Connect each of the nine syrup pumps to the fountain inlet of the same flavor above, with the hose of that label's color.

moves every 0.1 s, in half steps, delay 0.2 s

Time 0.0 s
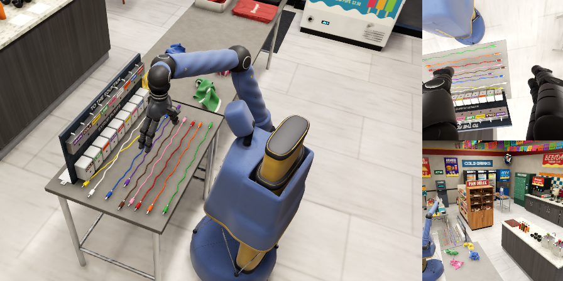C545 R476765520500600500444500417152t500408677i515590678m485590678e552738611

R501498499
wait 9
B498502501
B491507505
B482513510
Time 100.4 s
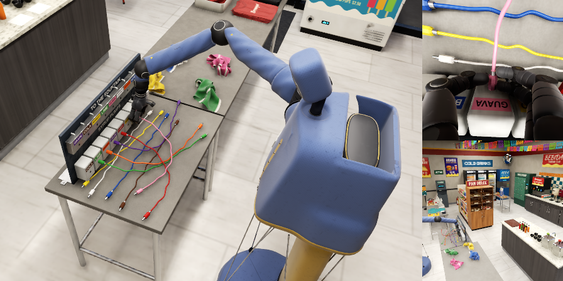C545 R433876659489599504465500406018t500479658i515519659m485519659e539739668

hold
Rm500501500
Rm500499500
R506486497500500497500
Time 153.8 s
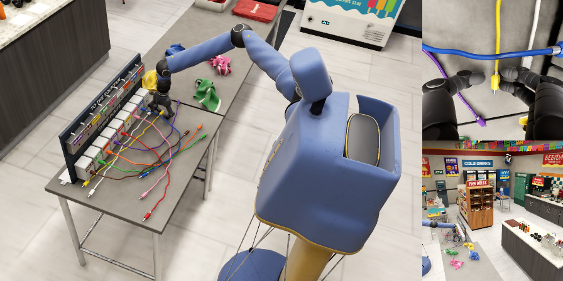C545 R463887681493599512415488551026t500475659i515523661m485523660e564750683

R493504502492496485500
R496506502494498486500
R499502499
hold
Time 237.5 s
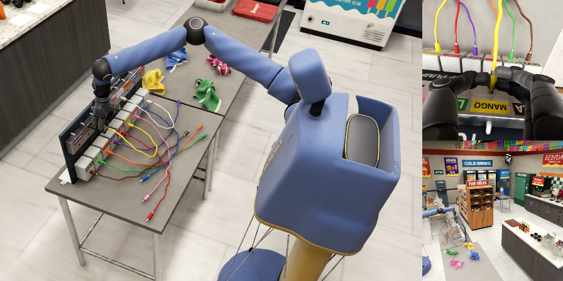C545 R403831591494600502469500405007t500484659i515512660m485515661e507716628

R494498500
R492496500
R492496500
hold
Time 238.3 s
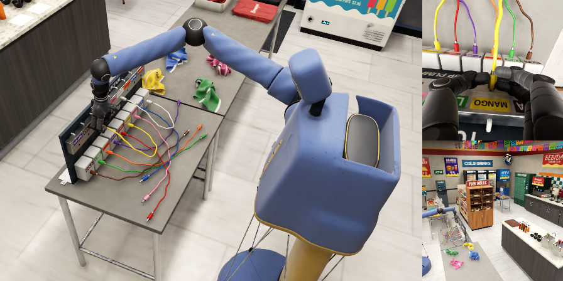C545 R402831591494600502469500405007t500484659i515512660m485515661e506717627

R496498499
R490498502500500503500
R486496503
R483496506502500504500
R478496506
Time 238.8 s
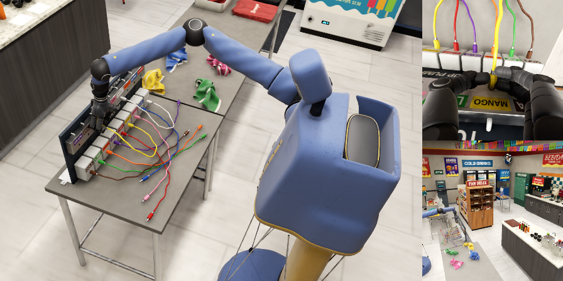C545 R401831592493600502469500405007t500484659i515512660m485515661e506717627

R476496508
R480498506501500501500
hold
hold
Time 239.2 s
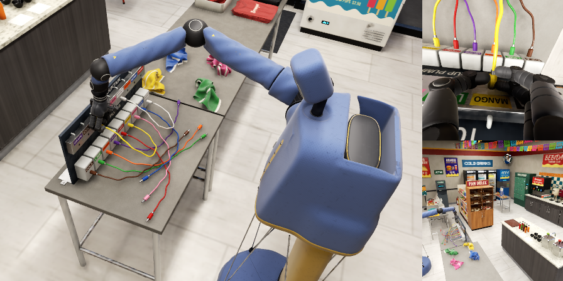C545 R400831592492600503469500405007t500484659i515512659m485515662e506718626

R493498502t500523483i500483490m500478487
R503498497t500512491i500494495m500489492
R506498497t500497497i500506499m500502497
Rt500492500i500510501m500507499
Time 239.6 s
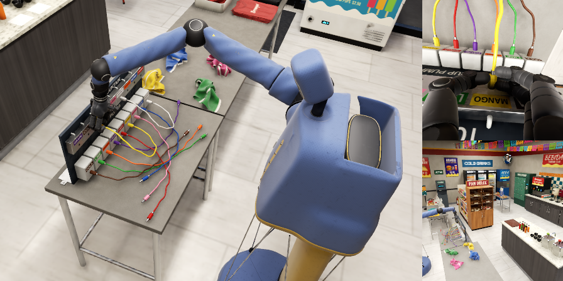C545 R400831592491600503469500405007t500484659i515512659m485515661e506718627

Rt500491501i500511503m500508500
Ri500507502m500507501
Rt500498500i500502500m500503500
Rm500500499
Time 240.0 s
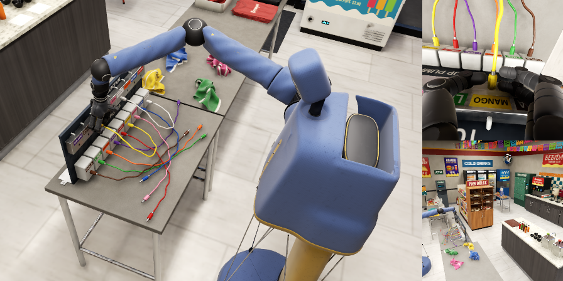C545 R400831592491600503469500405025t500476659i515523660m485523660e507717628

Rt500501500m500499500
hold
R507488496499500499500
R515470492497500494500e497484489
R528450485497496489500t500499500e500468483
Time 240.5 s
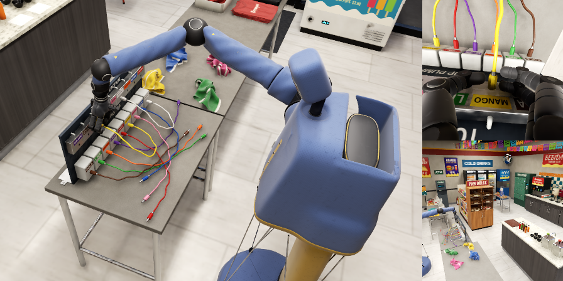C545 R400831592491600503469500405024t500476659i515523660m485523660e507717628

R545440473497490486500e504446479
R561448459497478489500e512442490
R580466444500460494500e523450508
R592486435500448497500
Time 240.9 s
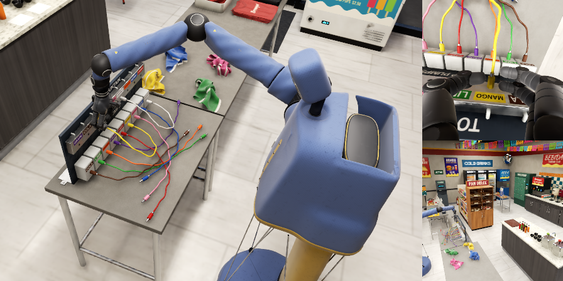C545 R408821588498600500474500403025t500475659i515523660m485523660e510705626

R596494431500444497500
R596502428500442497500
R594510427500442497500e514484511
R589522432500444497500e509490505
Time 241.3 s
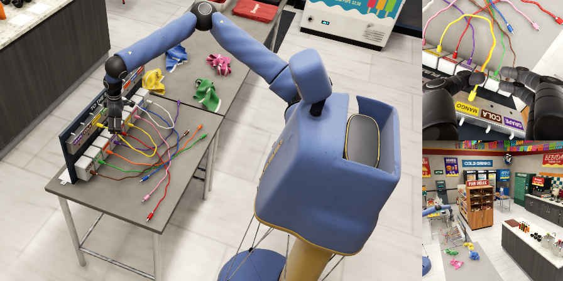C545 R427819575499600500512501401025t500475659i515523660m485523660e516698631

R578536441499450499500e500516511
R557540457499462499500e495532511
R536534473499476499500
R521530484499484499500
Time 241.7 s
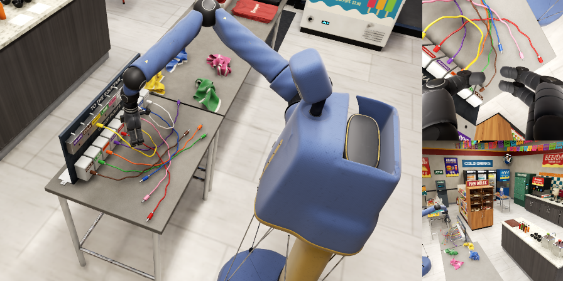C545 R445825562499600500549501413025t500475659i515523660m485523660e517698633

R515530487499486499500
R515546487500488500500
R517572485499488501500
R514594488497488503500e480560503
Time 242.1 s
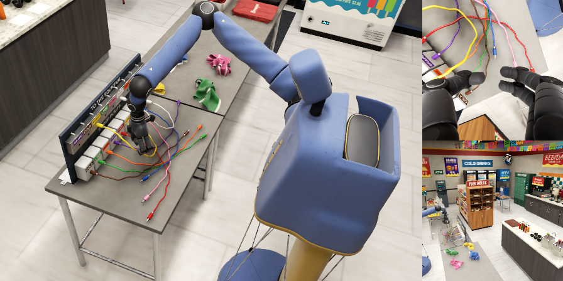C545 R449832559500600500559500420025t500475659i515523660m485523660e515703633

R510606493497490503500e482568508
R504612496496492504500e482578508
R503614497495494506500e485582508
R506602505497496506500
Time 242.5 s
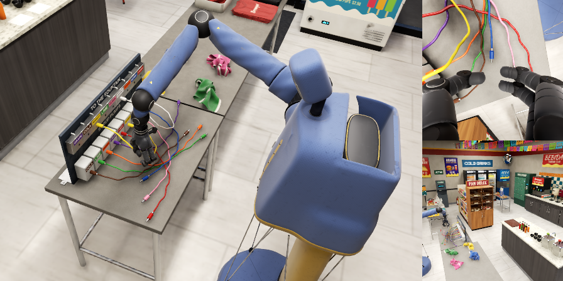C545 R451853557499600498566500425025t500475659i515523660m485523660e511717634

R509584517497498506500
R512556528
R517528535
R512508528
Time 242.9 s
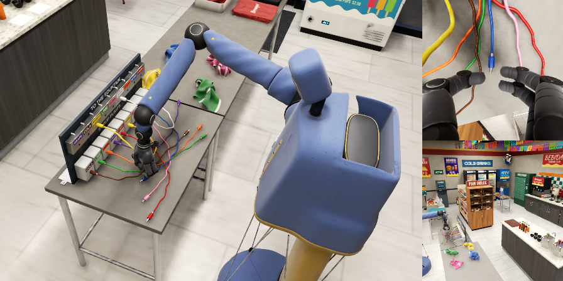C545 R452875560496600496568500426025t500475659i515523660m485523660e511730637

R509500511
R503498500500498500500
hold
hold
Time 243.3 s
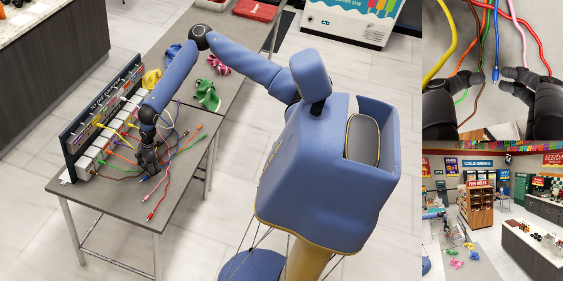C545 R454877565495600495568500427025t500475659i515523660m485523660e513731641

R503510491
R502524483
R501534484e487528488
R501534490e490526490
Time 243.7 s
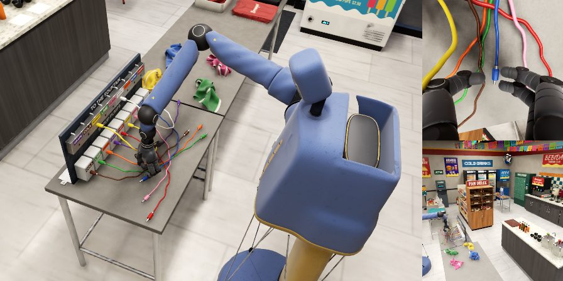C545 R454879564495600495568500427025t500475659i515523660m485523660e512733640

R501528496e493522493
R503520497
R504508493499496501500
R510500490500494500500
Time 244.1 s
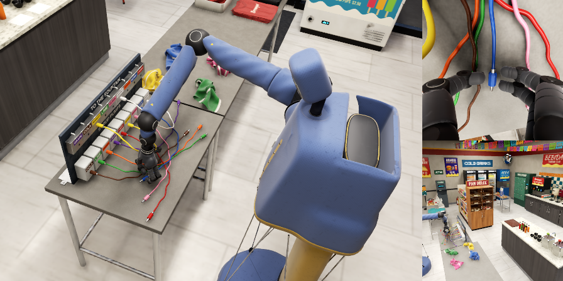C545 R454886562495600495568500427025t500475659i515523660m485523660e510737638

R511498488500492500500t500501500
R508498488500492500500
R503500494
R499500499500502500500
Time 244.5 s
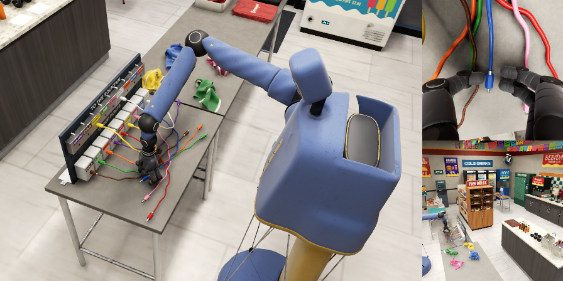C545 R456887561495600495572500430025t500475659i515523660m485523660e510737637

R499504501
R499508501500502500500
R500506500
Rt500499501
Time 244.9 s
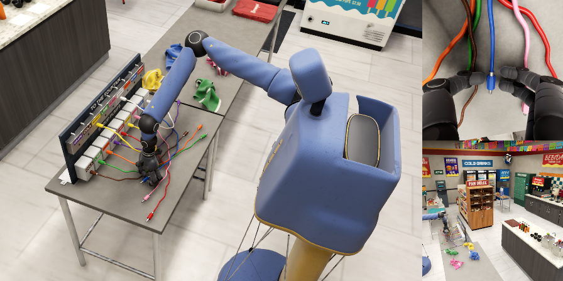C545 R456888561495600495572500430024t500476658i515523660m485523660e510738637

hold
hold
Rt500504501i500495501m500495500
hold
Rt500504500i500495500m500495500
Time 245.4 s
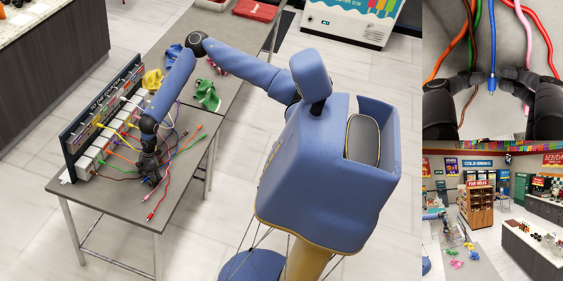C545 R455888561495600495571500430022t500477658i515522660m485522660e510738637

Rt500499500i500494500m500495500
Ri500494500m500495500
Ri500495500m500499500
R503502497i500495500
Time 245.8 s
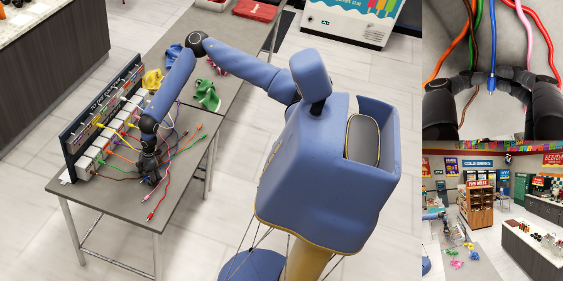C545 R455888561495600495571500430015t500478658i515515660m485516661e510738637

Ri500495500
Ri500495500
Rt500510496i500493496m500492496
Rt500520490i500487491m500484491
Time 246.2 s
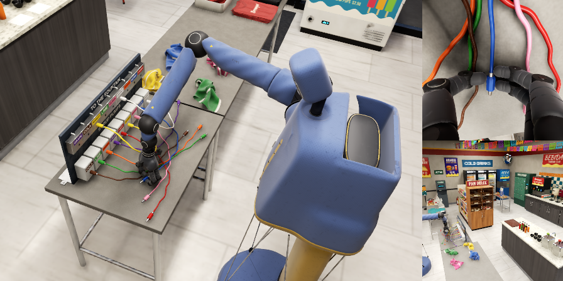C545 R456888561495600495571500430013t500477658i515510661m485516660e510738637

Rt500527484i500481487m500479488
Rm500480488
Rm500480488
Ri500480487m500479488
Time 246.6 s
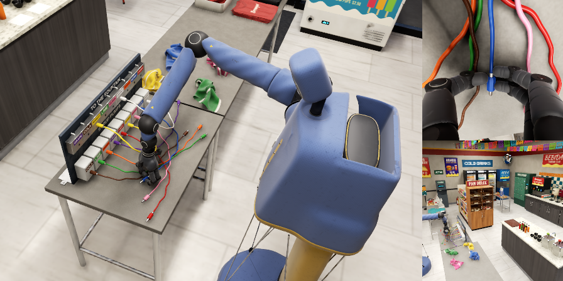C545 R455888561495600495571500430008t500481657i515509660m485514659e510738637

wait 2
R505480494
R510458490501500499500
R517442485504502496500e495460487
R532438478507500493500e489454476
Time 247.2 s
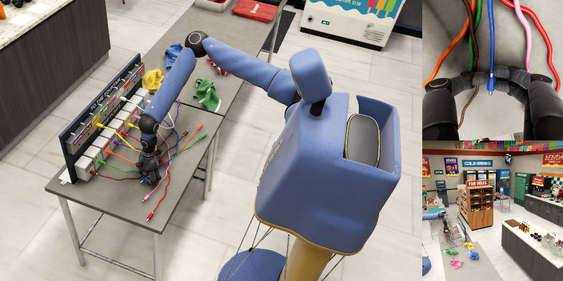C545 R456886560495600495571500430008t500481658i515509660m485514660e510736638

R559444473507502493500e497460486
R584450472505504494500e506470500
R599450491503510497500e525470526
R602446514501520499500e542468548
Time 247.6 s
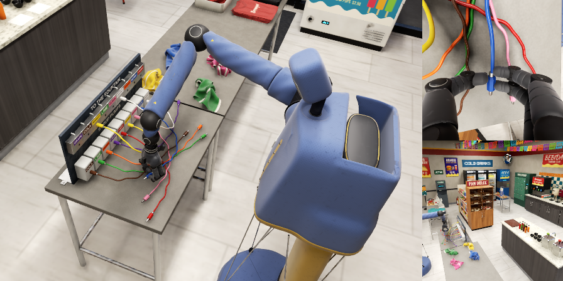C545 R465874556499600499570500429008t500481658i515509660m485514660e510726636

R599442535500526497500e558468563
R593440547500530497500e570468572
R587438557500534497500e580466576
R581438563501534499500e589466578
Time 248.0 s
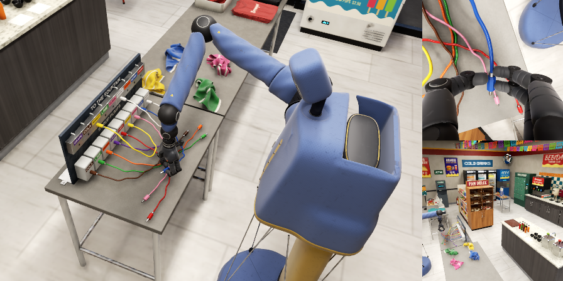C545 R486862561499600500559500419008t500481658i515509660m485514660e522718648

R569436573501534499500e598464576
R555434582500534497500e610464576
R534432592500534497500e615468573
R514434599501532499500e612472562
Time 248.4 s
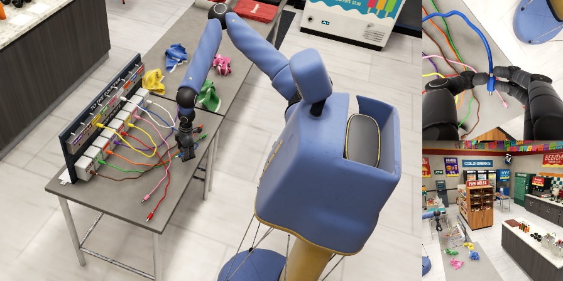C545 R502849576499600500537500407008t500481658i515509660m485514660e543710665

R492438599501528499500e602480552
R475442600501526499500e587488541
R462446599501522499500e573486530
R456448599501520499500e557488521
